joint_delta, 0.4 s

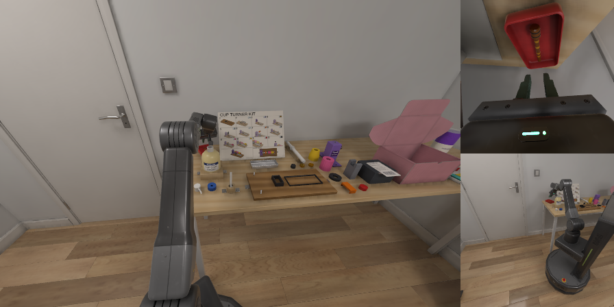R joints 31 55 36 15 51 -24, 754 -437 869, 62 -14 -77, 21 98 0, 25. Torso joints 253. Head -34 31. Camera -93 -53 1319, 71 -48 -52, -57 -82 0

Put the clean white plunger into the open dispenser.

R530392620459495565503
